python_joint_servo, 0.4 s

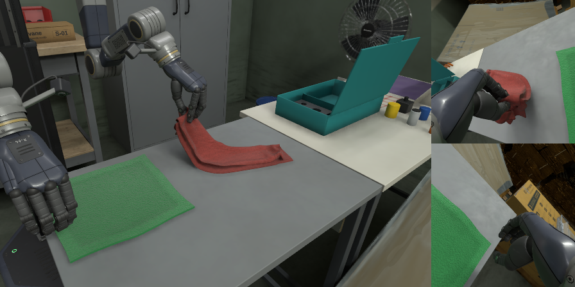R joints -3 37 -6 65 2 -66 3, 643 -126 913, -1 0 -100, 99 12 -1, 30, tips 15 24 124, 21 69 125, 4 69 125, -12 70 122, -28 72 109. L joints -6 17 6 98 -16 -81 21, 526 239 937, 0 1 -100, -91 -41 -1, 0, tips 15 -38 124, 22 -53 126, 4 -51 126, -13 -47 122, -27 -49 109. Torso joints 669. Base. Camera 1084 -205 1262, -62 61 -49, 68 73 3
right.servo_j([-0.060, 0.649, -0.113, 1.140, 0.037, -1.145, 0.047])
right.gripper.move(0.030)
right.move_thumb(0.015, 0.024, 0.124)
right.move_index(0.021, 0.069, 0.125)
right.move_middle(0.004, 0.069, 0.125)
right.move_ring(-0.012, 0.070, 0.122)
right.move_little(-0.028, 0.072, 0.109)
left.servo_j([-0.099, 0.305, 0.101, 1.714, -0.282, -1.409, 0.368])
left.gripper.move(0.000)
left.move_thumb(0.015, -0.038, 0.124)
left.move_index(0.022, -0.053, 0.126)
left.move_middle(0.004, -0.051, 0.126)
left.move_ring(-0.013, -0.047, 0.122)
left.move_little(-0.027, -0.049, 0.109)
torso.move(0.669)
base.move(0.000, 0.000, 0.000)

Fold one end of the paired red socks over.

right.gripper.move(0.029)
left.servo_j([-0.294, 0.300, 0.019, 1.707, -0.512, -1.581, 0.819])
left.move_thumb(0.021, -0.079, 0.101)
left.move_index(0.018, -0.025, 0.112)
left.move_middle(0.005, -0.037, 0.119)
